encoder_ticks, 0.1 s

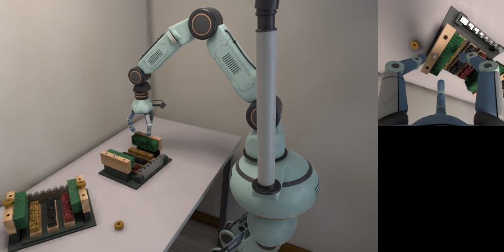R joints -5 26 100 -2 46 -81, 486 36 149, -1 -2 -100, 6 100 -2, 75, tips 0 -41 147, 41 24 147, -42 24 147. Torso joints 276. Base. Camera -184 966 714, 39 -81 -44, -90 -44 2
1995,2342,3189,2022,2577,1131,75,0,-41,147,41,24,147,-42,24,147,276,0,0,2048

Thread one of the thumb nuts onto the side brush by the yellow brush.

2036,2336,3157,2030,2614,1045,56,0,-35,147,31,18,147,-32,18,147,276,0,0,2048
